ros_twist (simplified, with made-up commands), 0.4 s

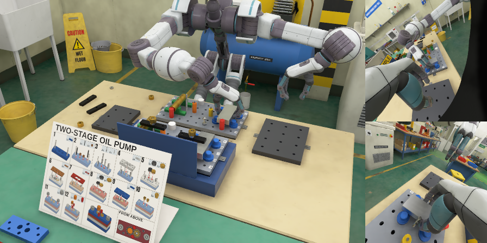R 733 240 68, -16 -2 -99, -9 100 0, 51, tips 22 22 153, 33 94 154, 9 91 154. L 717 501 197, -1 1 -100, -17 99 1, 40, tips 21 -28 153, 33 -88 155, 9 -88 155. Base. Camera 2013 506 877, -78 -29 -55, -35 94 -1

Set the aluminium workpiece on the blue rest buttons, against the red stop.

right_twist: {linear: {x: 0.003, y: 0.001, z: -0.015}, angular: {x: 0.00, y: 0.00, z: 0.00}}
right_gripper: {position: 0.036}
right_thumb: {thumb_x: 0.000, thumb_y: 0.000, thumb_z: 0.000}
right_index: {index_x: 0.000, index_y: 0.000, index_z: 0.000}
right_middle: {middle_x: 0.000, middle_y: 0.000, middle_z: 0.000}
left_twist: {linear: {x: 0.000, y: 0.000, z: 0.000}, angular: {x: 0.00, y: 0.00, z: 0.00}}
left_gripper: {position: 0.040}
left_thumb: {thumb_x: 0.000, thumb_y: 0.000, thumb_z: 0.000}
left_index: {index_x: 0.000, index_y: 0.000, index_z: 0.000}
left_middle: {middle_x: 0.000, middle_y: 0.000, middle_z: 0.000}
cmd_vel: {linear: {x: 0.000, y: 0.000}, angular: {z: 0.000}}
